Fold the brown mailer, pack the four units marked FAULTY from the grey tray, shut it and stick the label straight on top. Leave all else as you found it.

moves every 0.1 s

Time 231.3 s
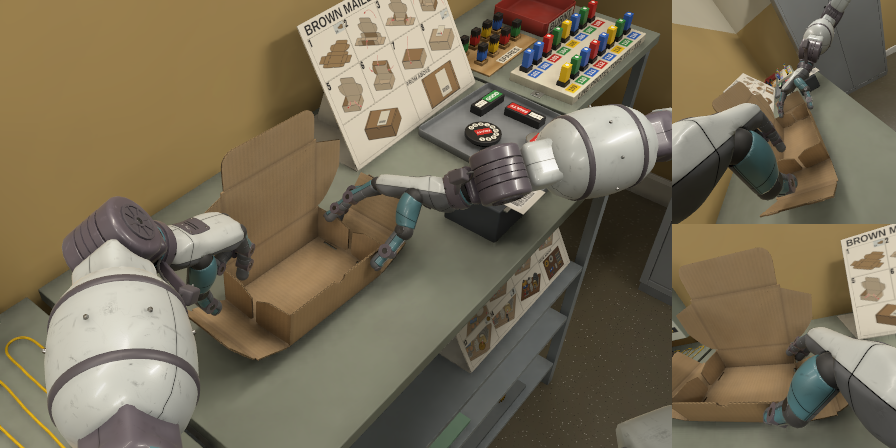C543 R511723480441570459440496580108t527510654i531637650m505640649e671683509 L460701432510598516446519418027t522475653i522410655m508446593e474653300

L457520450510509492500e508515479
Rt500502501 L463526457509507492500e508517487
Rt500503501 L473524469507504493500e506515494
Rm504488503 L482518480504503495500e504510498
L491510491
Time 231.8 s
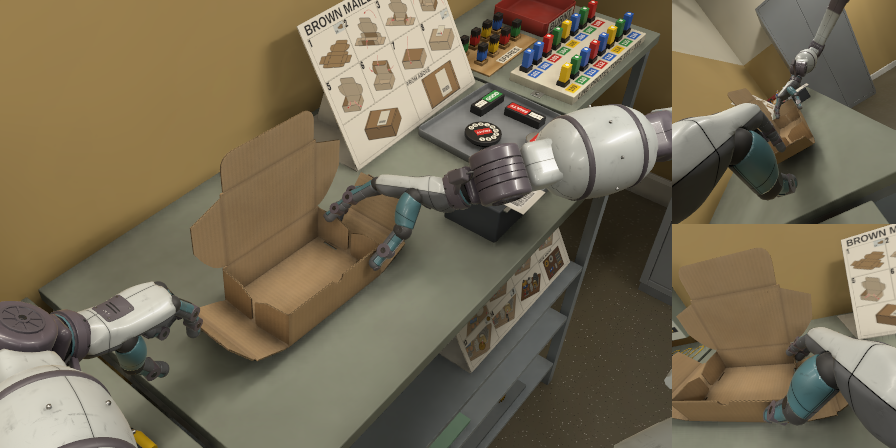C543 R511723480441570459440496580106t527512655i531637650m505640649e671683509 L445709413524593529441537429027t521475653i522410655m508446593e478660293

hold
hold
hold
L498502501500500500500
hold
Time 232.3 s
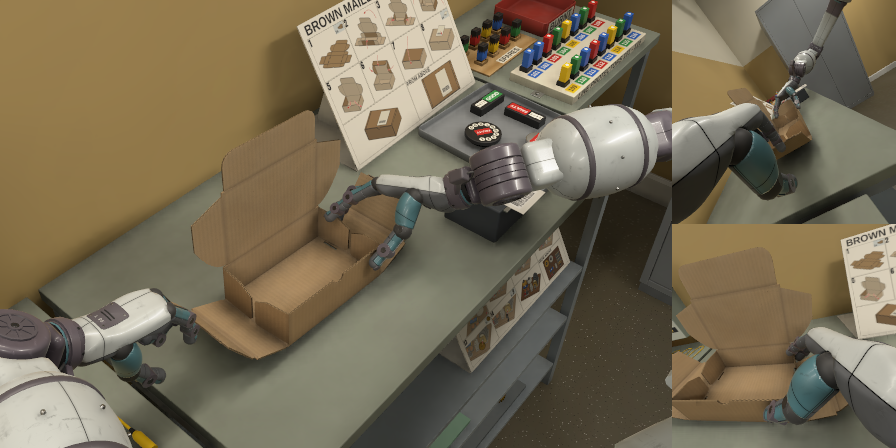C543 R511723480441570459440496580106t528513655i531637650m505640649e671683509 L444710412524593529440537429027t521475653i522410655m508446593e478660293

L499502501
hold
L499502501
L498503502
hold
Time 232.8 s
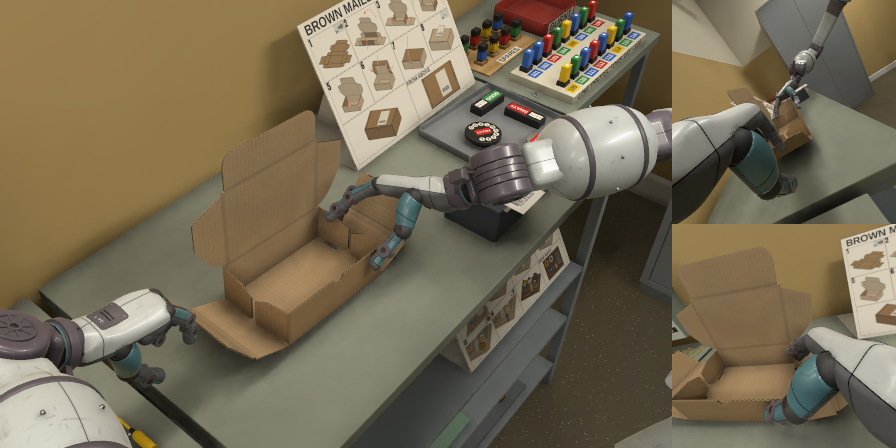C543 R511723480441570459440496580105t528513655i531637650m505640649e671683509 L444711413524593529440538429027t521475653i522410655m508446593e478660294

hold
hold
R498509499
R497509498
R496509498
R496509498
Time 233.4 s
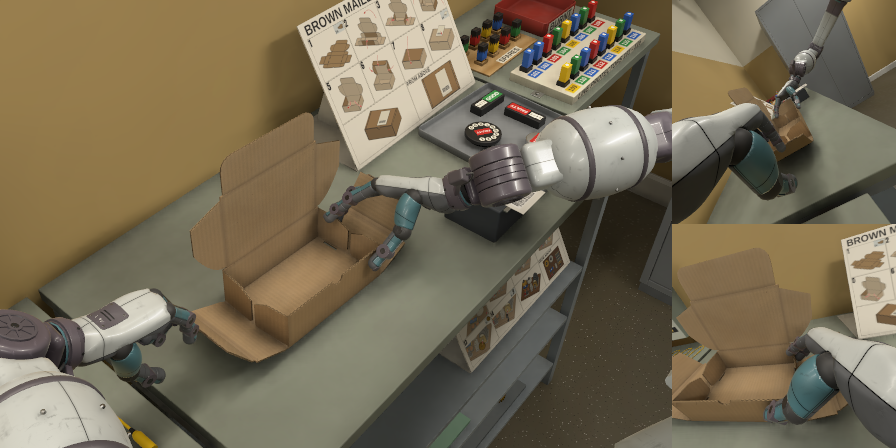C543 R511723479441570459440496580105t527513655i531637650m505640649e670683509 L444711413524593529440538429027t521475653i522410655m508446593e478660294

hold
L499502501
hold
hold
R497508498
R496508497
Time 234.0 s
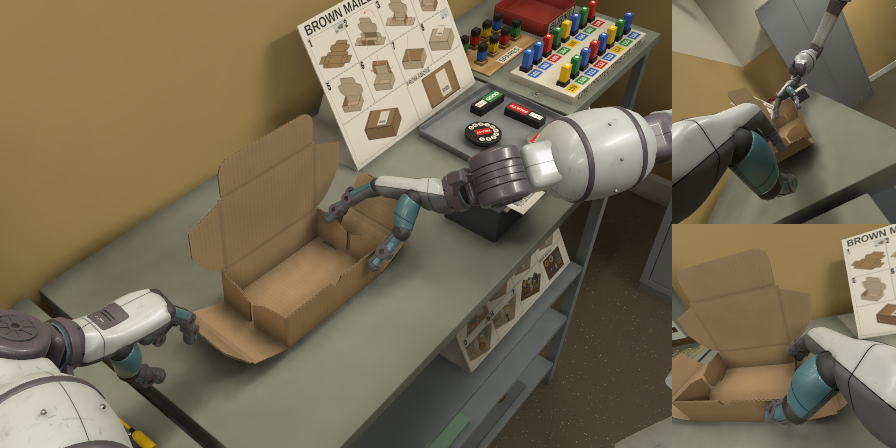C543 R511723479441570459440496580105t527513655i531637650m505640649e670684509 L444711413524593529440538429027t521475653i522410655m508446593e478660294

R495508497
R495507497t500497498
Rt499494497
Rt499495498
Rt500502499
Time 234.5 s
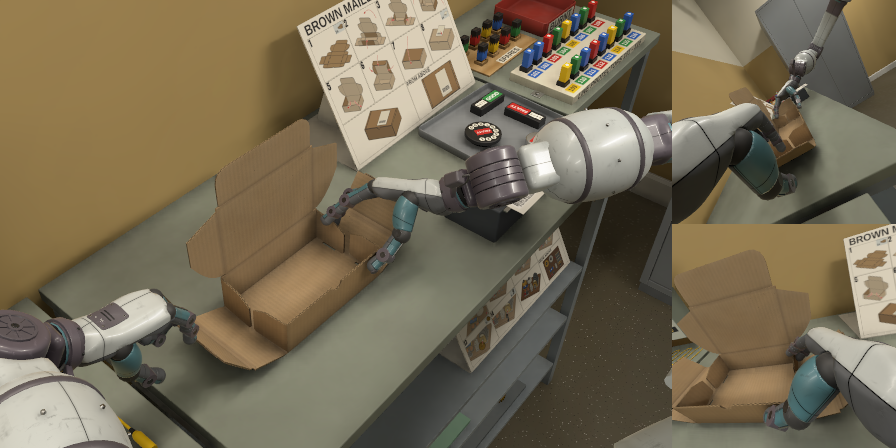C543 R510723478441570459440497580109t527509653i531636650m504640649e669684508 L444711413524593529440538429027t521475653i522410655m508446593e478660294

Rt501505500
Rt501507501
R497507500t501510501
R496506501t501511502
Rt501510501i491507496
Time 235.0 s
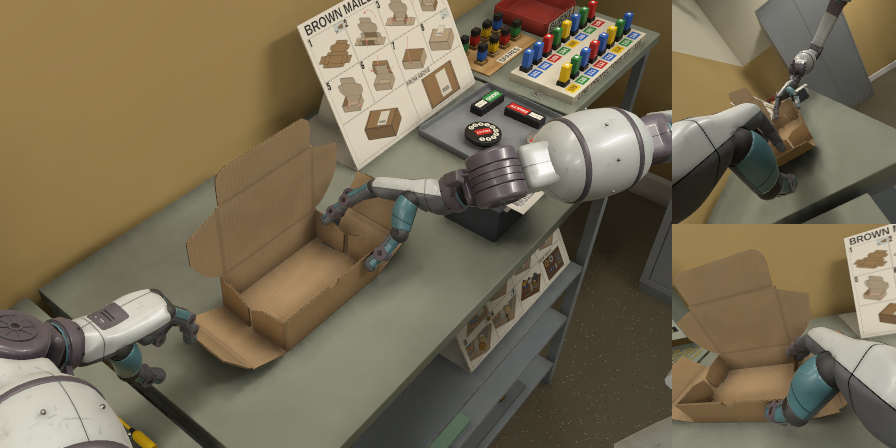C543 R509723478442570459440497580102t528515654i530636650m504640649e668684509 L444711413524593529440538429027t521475653i522410655m508446593e478660294

R497506501t500508500
Rt499501500m505487503
Rt498495500i491505497
R498506500
Rt498493499
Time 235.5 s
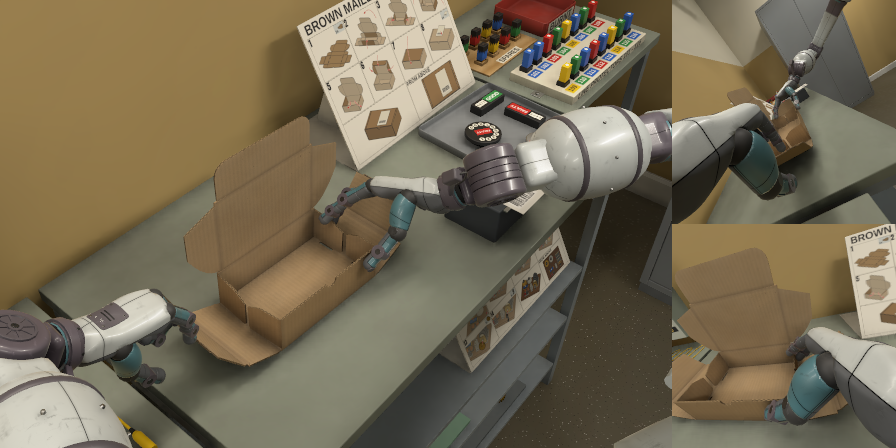C543 R509723479442570458440498580105t527513655i530637650m504640649e668684509 L444711413524593529440538429027t521475653i522410655m508446593e478660294

Rt500499499
Rt500502499
Rt500504500
hold
Rt500502501
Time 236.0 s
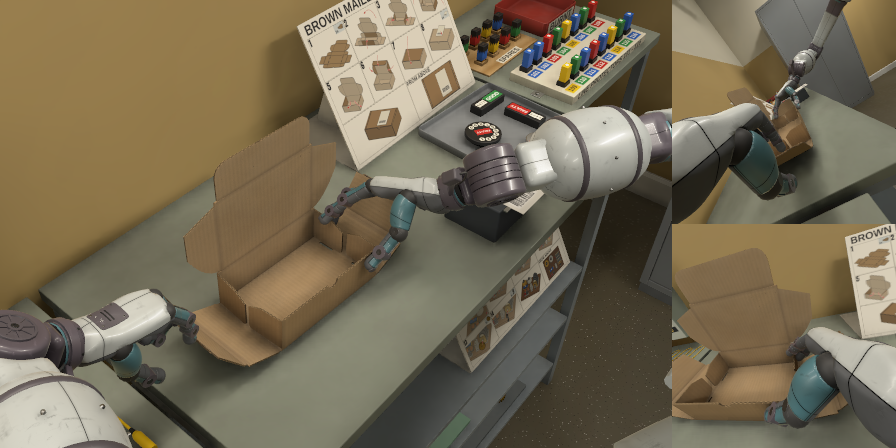C543 R509723479442570458440497580106t526512654i530637650m504640649e668684509 L444711413524593529440538429027t521475653i522410655m508446593e478660294

Rt501503501
hold
R498505501t501501501
R497504502t501497500
R496504502
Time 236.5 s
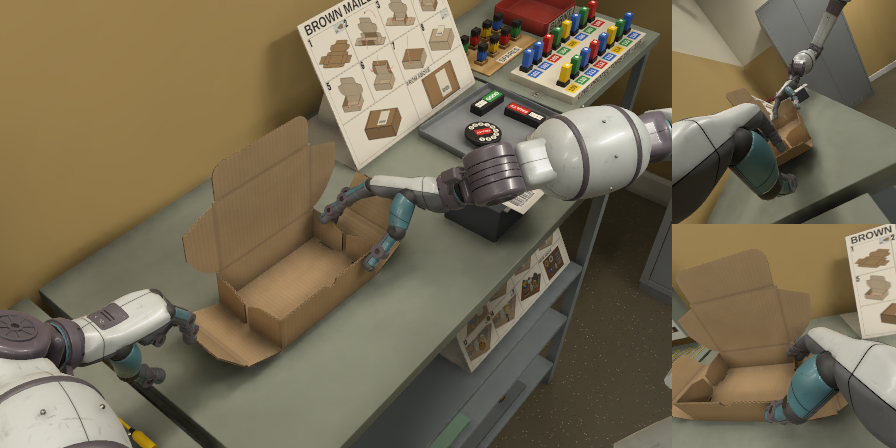C543 R509723479442570458440498580106t527512655i530636650m504640649e668683509 L444711413524593529440538429027t521475653i522410655m508446593e478660294

hold
R498505499
hold
Rt500504499
hold
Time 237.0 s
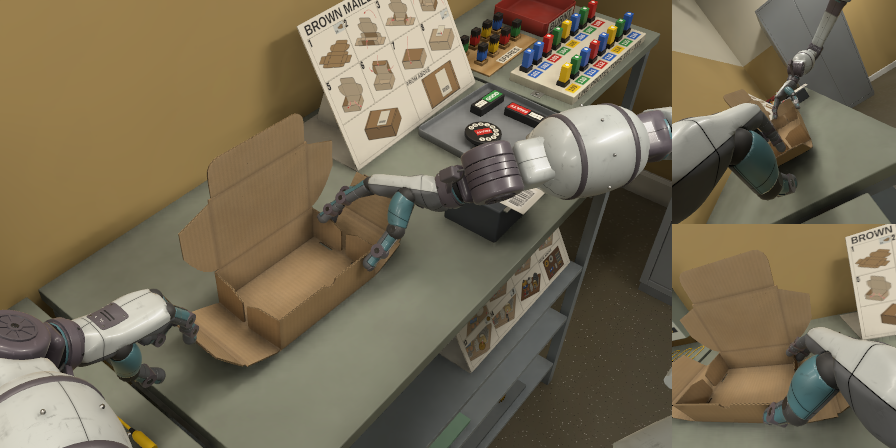C543 R508723479442570458440498580107t527510655i530636650m504639649e668683509 L444711413524593529440538429027t521475653i522410655m508446593e478660294

Rt500504498
Rt500502499
Rt499500500
Rt500502501
R498505499497499498500
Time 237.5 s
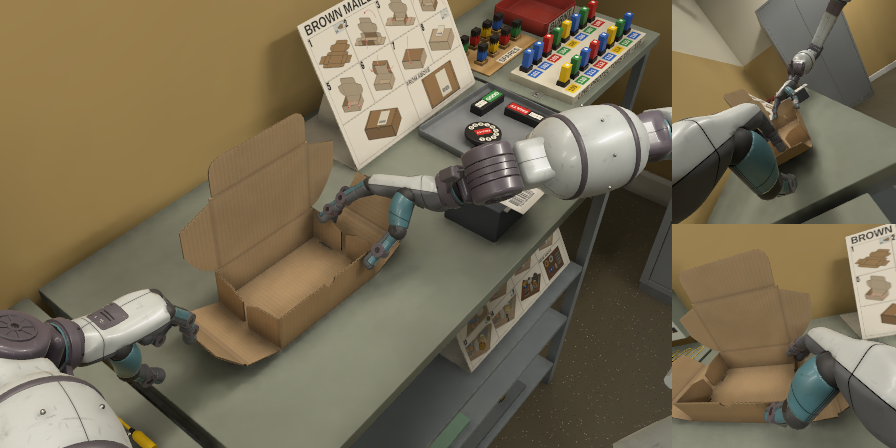C543 R508723479442570458440498580106t527512654i530636650m504639649e667683509 L444711413524593529440538429027t521475653i522410655m508446593e478660294

R498505499498499497500
R497505498499499496500t501503501
R497506498500499496500t501504501
hold
Rt500501501
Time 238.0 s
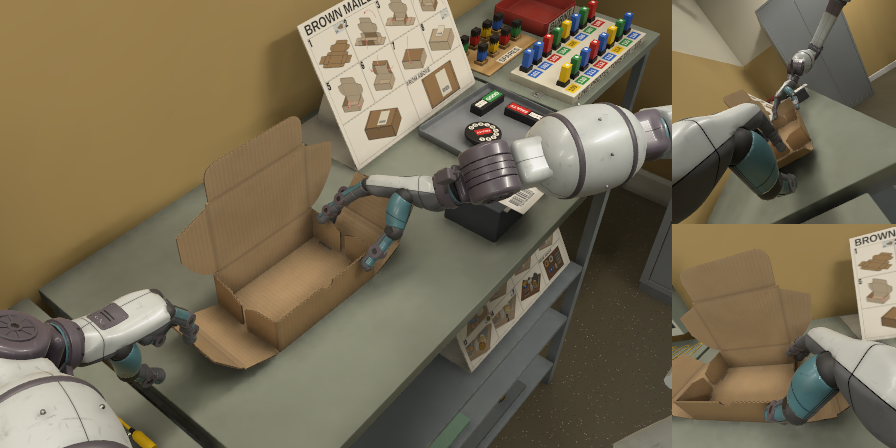C543 R508723479444573460440497580105t528513655i530636650m504639649e666683509 L444711413524593529440538429027t521475653i522410655m508446593e478660294

R499505499497499498500t499498500
hold
Rt499500499
Rt499500498
Rt499500498 L498501501
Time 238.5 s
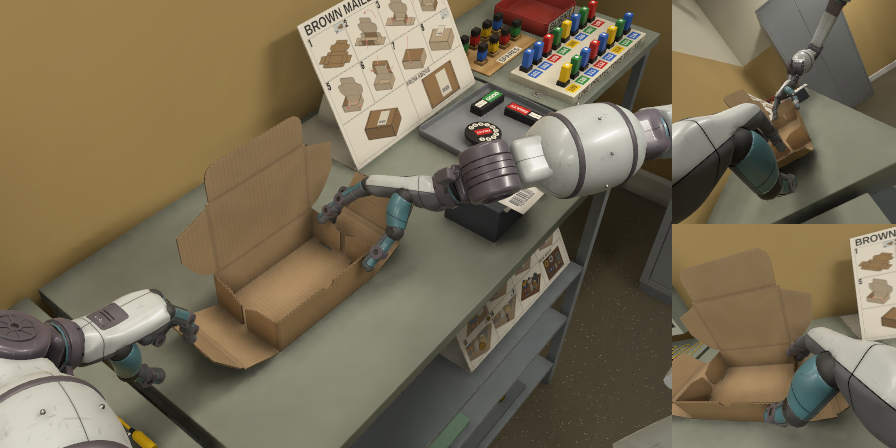C543 R508723479444573460440498580106t527511654i530636650m504639649e666683509 L444711413524593529440538429027t521475653i522410655m508446593e478660294

L488501505500502500500
L478505510500504500500
R498505500t500502501 L479524513502505498500
Rt501502501 L489544513503503497500e501520534
Rt501506502 L504543514503501496500e504521522
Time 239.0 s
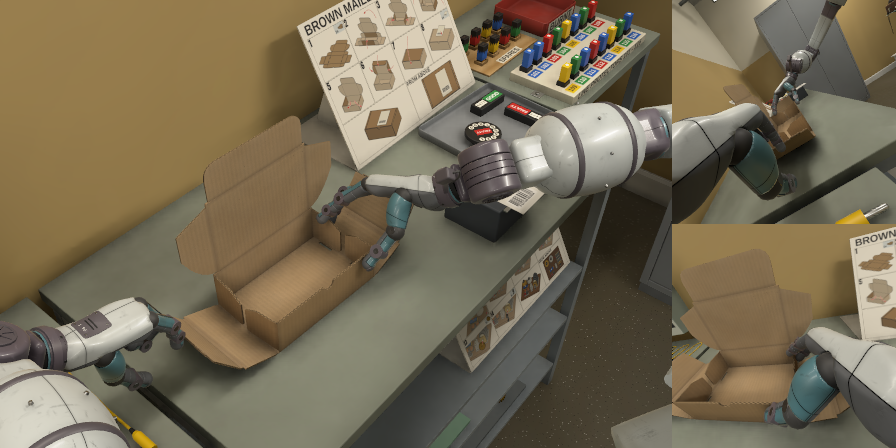C543 R508723479444573460440497580106t527511654i530636650m504639649e665683509 L438722418529591530438542434027t522475653i522410655m508446593e477665307

Rt502508502 L513522518503500497500e503514511
Rt502508502 L519497520505500496500e502508504
Rt501503501 L520483521506500495500i499499500
Rt500497500 L520476523507500494500
Rt499493499 L522480525507500493500
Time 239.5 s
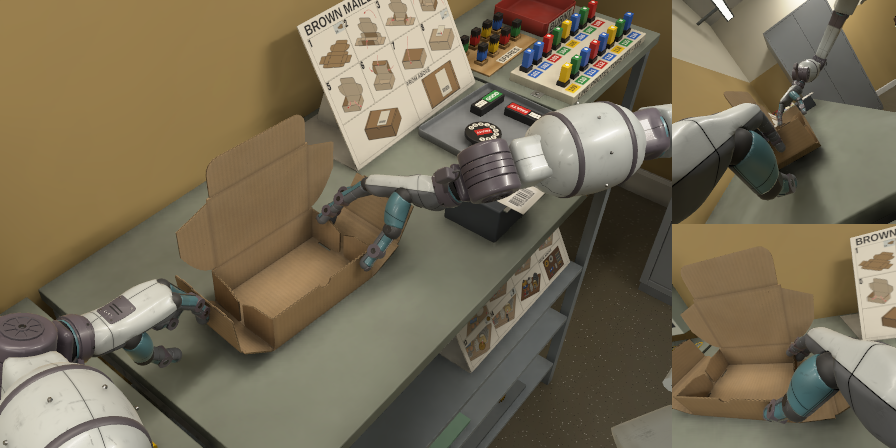C543 R508723479444573460439498580105t528513656i530637650m504639649e665682510 L447717428536585538442553438027t522475653i522410655m508446593e478670310

L525486527507500493500
Rt500502499 L526490528506500493500e503510506
Rt500505499 L527496529505500495500e502509508
Rt500506499 L527500529504500497500e503509509
Rt500504499 L526505527e504509510
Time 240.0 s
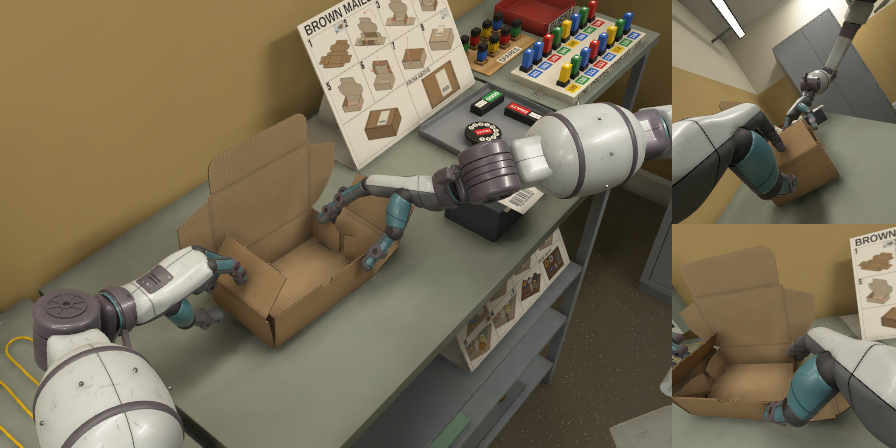C543 R508723479444573460440498580105t528513654i529637650m504639650e666683510 L461713443543578546446563443027t522475653i522410655m508446593e479674313

Rt499502499 L522509524499500500500e503507510
Rt499498500 L517514518494500505500e499499507
L512517513489500510500e495490506
Rt500500501 L509517510486500514500i500499499e492481505
Rt500500501 L506516508485500516500
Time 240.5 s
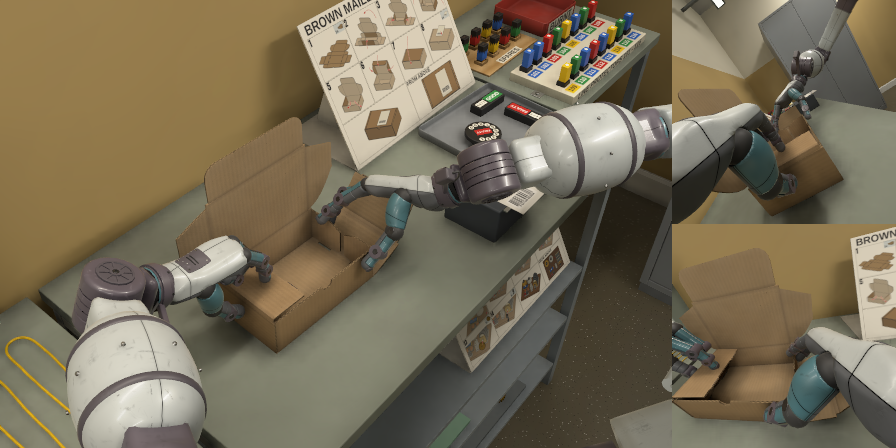C543 R508723479444573460439498580106t527512654i530636650m504639649e665683510 L467720449531589533439545435028t521476653i522409654m508446593e478672318

Rt500501500 L505514506487500513500
L503510505491500509500
L502506503495500504500t500498500i500500501
Rt501501500
Lt500496500i500501501
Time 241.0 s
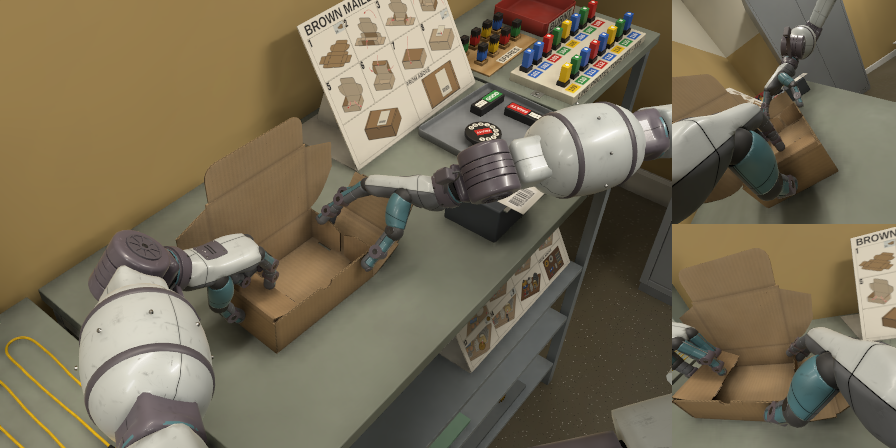C543 R508723479444573460439498579105t527512654i530636650m504639649e665683510 L468723450521595522435531431030t521477653i522408655m508446593e476667320

hold
Rt500499500 Li500502500
Rt500497501 L500502501t500495500
L499504500501500499500t500490498i501510498m500500499
Rt500500499 L497506499502500498500t501481496i502519496m500500496
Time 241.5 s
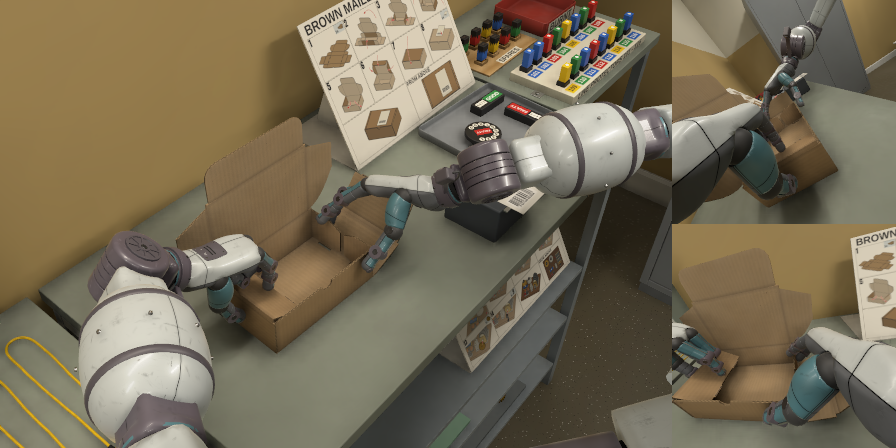C543 R508723479444573460439498579108t527510655i530636650m504639649e665683510 L468724450521595523435531431025t521474653i522412654m509446592e476667320

Rt500502499 L496508498t502474494i504525494
Rt500503499 L498508499500500500500i503518495m500500496
Rt500503500 L499507501498500502500t501479495i502513497m500500496
Rt500501500 L500505502496501504500t500482496m500500496
Rt500499501 L500506502495501505500i501511498m500500496
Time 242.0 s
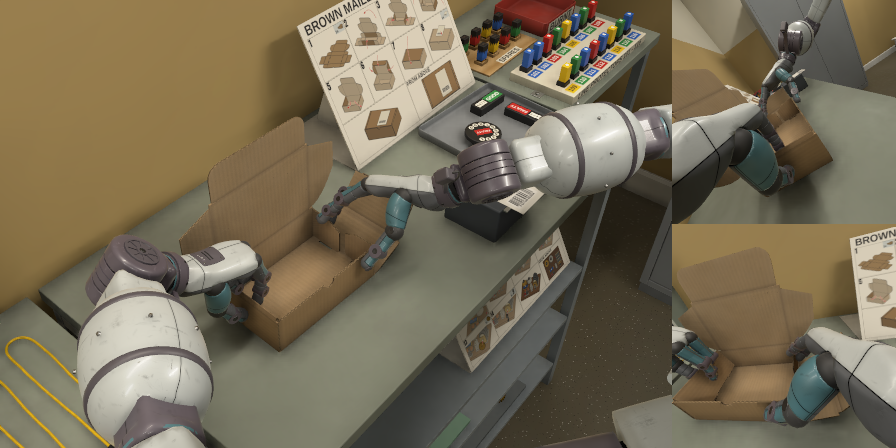C543 R508723479444573460440498580105t527513654i530637650m504640649e665683510 L466726449518596520434527430004t523461651i524427652m509446585e476667320

Rt500498501 L500507502495500505500t500482495i502513496m500500496
Rt500499500 L500508501495500504500m500500496
Rt500501500 L499508501495500504500m500500496e498492504
Rt500502499 L499508501496500503500m500499497
L499507501497500502500
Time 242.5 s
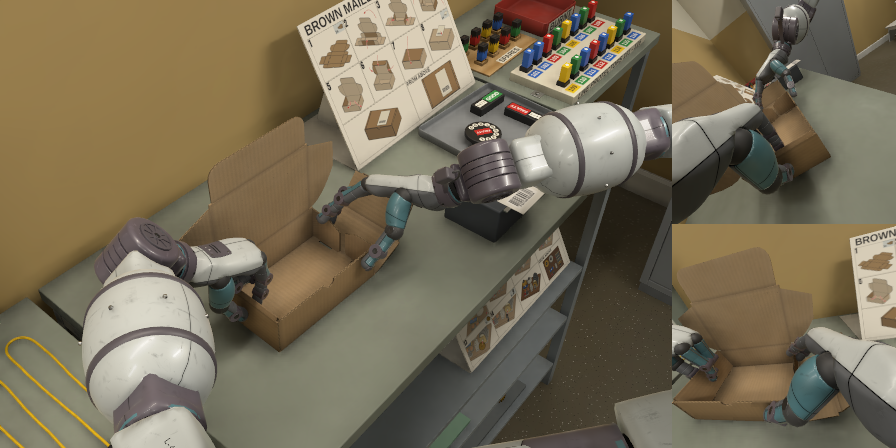C543 R508723479444573460440498580105t527513654i530637650m504640649e665683510 L466726448512599512432517428001t523458651i525428652m509445579e474663322

Lt500483495i502514496m500499499
L500507501
L499511501502500498500
L499517501506500494500
Rm506487503 L499523501508500492500i503515495
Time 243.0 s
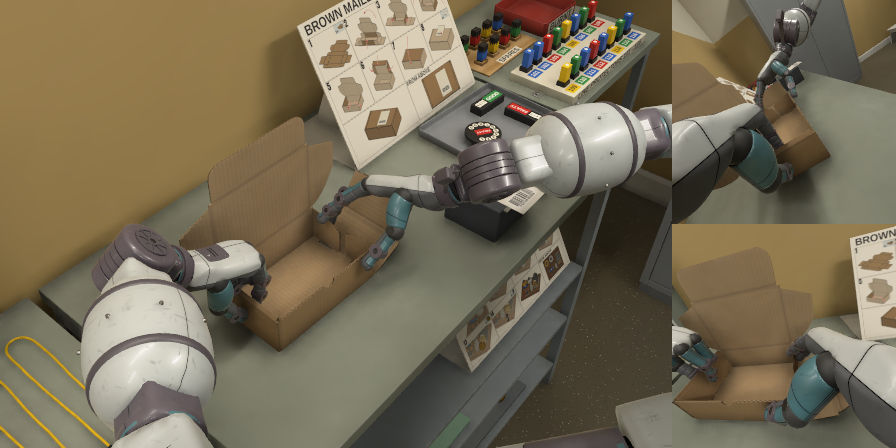C543 R508723479445573460440498580105t527513654i530637650m504640649e665683510 L466727448515597517433522429000t523457651i525429652m509444578e475664321

L500527501506500493500
L501527501503501496500
Rm506486503 L502531502501501497500
Rm506485503 L502532502
Ri492503498
